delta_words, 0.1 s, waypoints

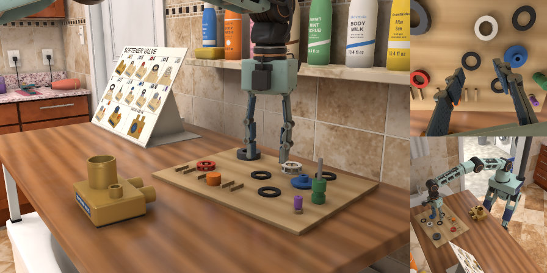R 122 232 775, -1 100 0, 86 1 -50, 57. Base. Camera 302, 0 25 97, 100 2 0

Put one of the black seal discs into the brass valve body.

R down 1 away 1 tipaway 0 B499500500
